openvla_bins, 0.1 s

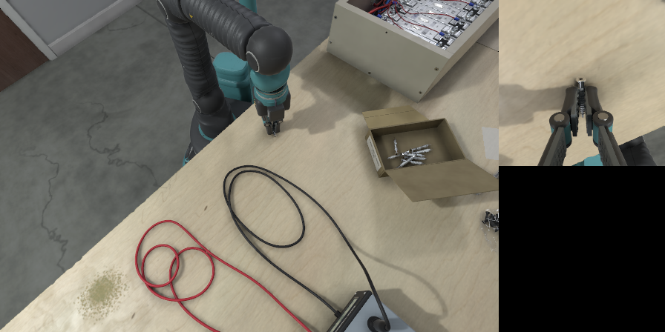R 58 -97 683, 10 43 90, -97 24 -1, 5. Camera 592, -10 -43 -90

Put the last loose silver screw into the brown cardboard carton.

132 126 121 130 129 131 0
